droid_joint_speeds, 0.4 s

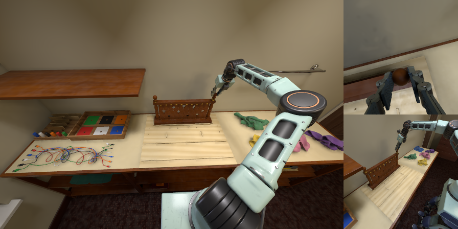R joints 57 68 77 71 110 -61 12, 712 -230 315, 43 0 -90, 0 -100 0, 31. Torso joints 454. Base. Camera 1 131 814, 71 -3 -70, -4 -100 0

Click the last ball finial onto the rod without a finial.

[0.00, 0.01, -0.01, 0.01, -0.01, 0.02, 0.01, 0.85, 0.000, 0.000, 0.000, 0.000]
